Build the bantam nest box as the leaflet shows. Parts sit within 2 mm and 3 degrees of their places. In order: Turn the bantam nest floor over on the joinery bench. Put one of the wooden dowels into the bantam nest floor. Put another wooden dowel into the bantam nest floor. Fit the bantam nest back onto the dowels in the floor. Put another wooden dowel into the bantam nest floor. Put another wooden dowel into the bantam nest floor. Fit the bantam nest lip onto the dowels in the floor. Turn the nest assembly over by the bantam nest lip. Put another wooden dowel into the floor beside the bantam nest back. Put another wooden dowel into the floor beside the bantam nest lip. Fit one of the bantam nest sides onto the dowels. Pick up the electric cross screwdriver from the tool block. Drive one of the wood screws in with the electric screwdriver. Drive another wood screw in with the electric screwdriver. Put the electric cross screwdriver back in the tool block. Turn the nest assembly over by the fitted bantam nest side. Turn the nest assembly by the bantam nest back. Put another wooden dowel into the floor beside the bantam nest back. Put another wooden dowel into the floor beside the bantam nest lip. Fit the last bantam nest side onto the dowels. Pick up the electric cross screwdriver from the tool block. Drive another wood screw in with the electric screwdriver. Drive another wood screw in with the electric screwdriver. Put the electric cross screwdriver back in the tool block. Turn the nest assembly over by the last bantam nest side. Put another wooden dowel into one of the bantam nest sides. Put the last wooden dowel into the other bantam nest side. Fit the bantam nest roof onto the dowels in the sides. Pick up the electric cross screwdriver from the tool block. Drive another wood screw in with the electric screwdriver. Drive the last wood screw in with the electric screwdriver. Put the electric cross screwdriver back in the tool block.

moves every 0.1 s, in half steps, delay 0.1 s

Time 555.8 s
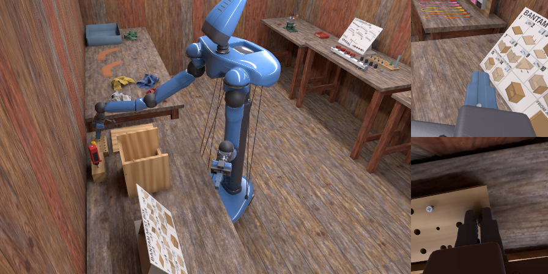C536 R323811667475597492466500594006e415751691 L520755500478527406403500523000e545792614

hold
hold
R500486500
R500472500
R500468500
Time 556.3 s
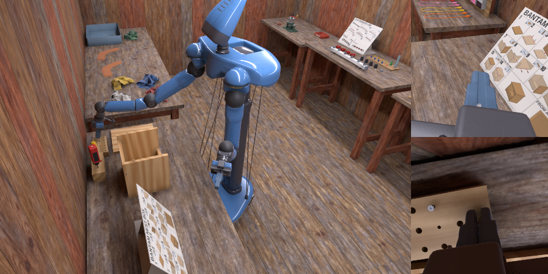C536 R323808667475597492466500594006e415751691 L519755500478527406403500523000e545792614

R500472500
R500482500
hold
hold
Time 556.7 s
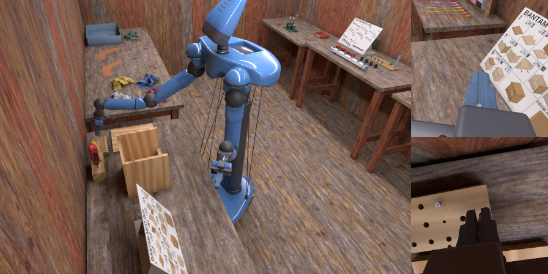C536 R323805667475597492466500594006e415751691 L520755500478527406403500523000e545792614

hold
R500496500 L500496500
R500488500e499488502 L500490500e500490500
R500478500e499476502 L500478500e501478503
R501468503e499466502 L502468501e501466503
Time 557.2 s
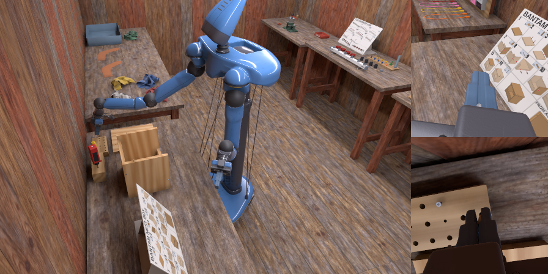C536 R323802667475597492466500594006e415748691 L519753500478527406403500523000e545790614

R501460503e499460502 L502460501e500460500
R500450500e500458500 L502450501e499458496
R501448498e500458500 L500448500e498458493
R500452500e500458500 L500454500e499458496
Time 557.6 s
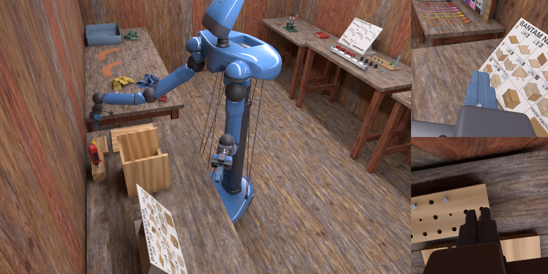C536 R323792667475597492466500594006e415739691 L520742500478527406403500523000e544781613

R500458500e499458502 L500458500e500460500
R500460500e499460502 L500458500e500460500
R500458500e500460500 L500458500e500460500
R500460500e500460500 L500460500e501460503
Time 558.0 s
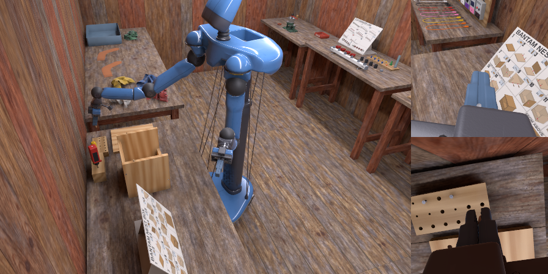C536 R323782667475597492466500594006e415730691 L519733500478527406403500523000e544772612

R502460501e499460502 L502460501e501460503
R502460501e499460502 L502460501e499460502
R500458500e499458502 L500458500e500460500
R500460500e499458502 L500460500e500460500
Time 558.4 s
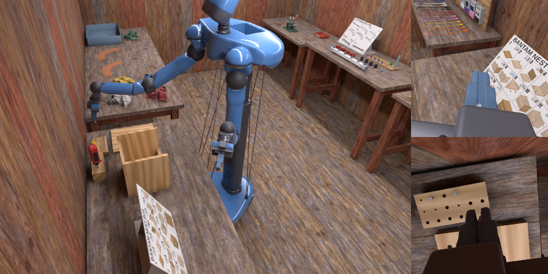C536 R323773667475597492466500594006e415721691 L520724500478527406403500523000e544762612

R500462500e499460502 L500462500e501460503
R500460500e499460502 L500460500e499460502
R500458500e499458502 L500458500e500460500
R500458500e499458502 L500458500e500460500
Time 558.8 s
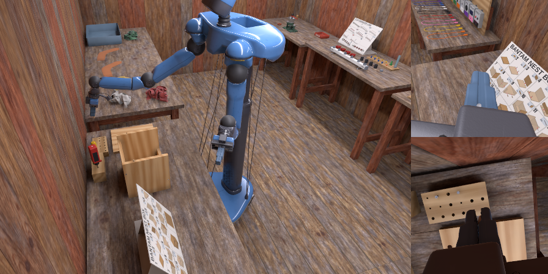C536 R323764667475597492466500594006e415712691 L519715500478527406403500523000e544753612

R502460501e499460502 L502460501e499460502
R502464501e499460502 L502464501e502460507
R500474500e499462502 L499474502e502462511
R500484500e499476502 L499486502e501476509
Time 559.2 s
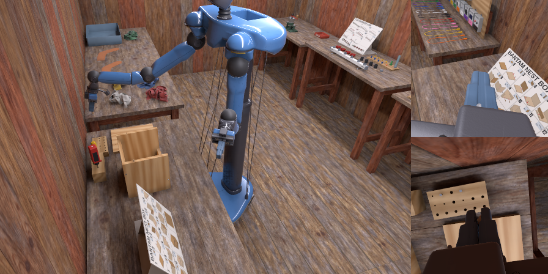C536 R323757667475597492466500594006e415703691 L520707500478527406403500523000e545744614

L500494500
hold
hold
R500498500
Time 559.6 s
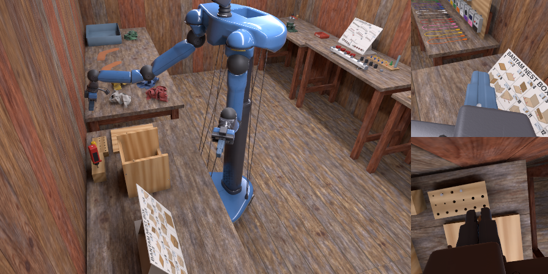C536 R323756667475597492466500594006e415702691 L519707500478527406403500523000e545744614

hold
R509494493
R532488475
R556480456
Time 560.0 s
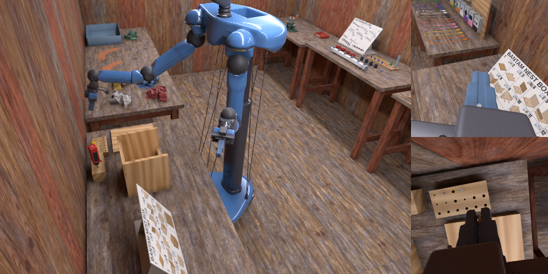C536 R324755666475597492467500594006e416703691 L519707500478527406403500523000e545744614

R572474439
R585470428
R594470421
R597472417499500497500
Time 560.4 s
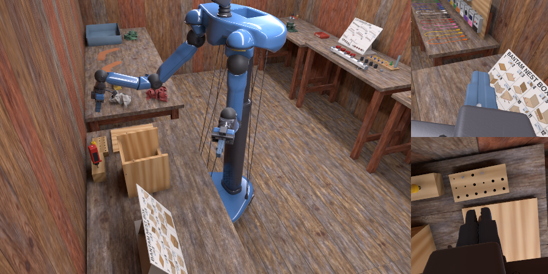C536 R341749652475596492467499594006e426714686 L520707500478527406403500523000e545744614

R599472418
R599474418
R599480416
R597484415
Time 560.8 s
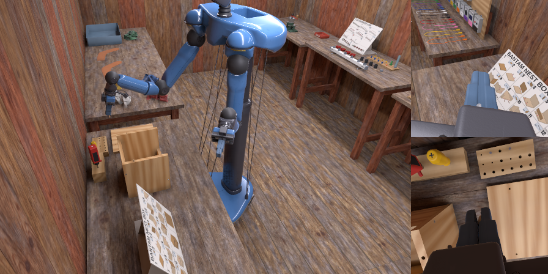C536 R366743632475597491467500594006e440722676 L519707500478527406403500523000e545744614

R594488419
R585498428
R570508440
R554520455
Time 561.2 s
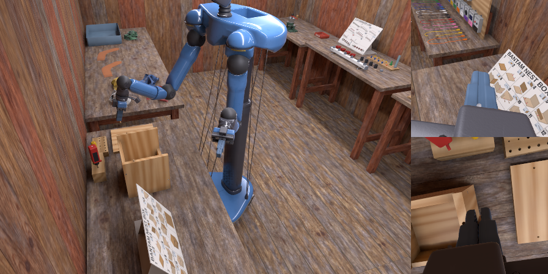C536 R383742617476597491467500594006e447724671 L520707500478527406403500523000e545744614

R535532474
R517540487
R506540494
R501532498
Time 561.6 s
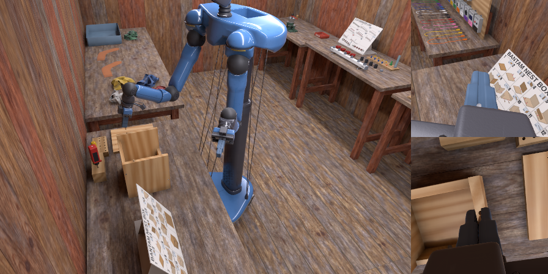C536 R389751611476597491467500594006e453726670 L520707500478527406403500523000e545744614

R500516500
hold
hold
R502504501
R502510501
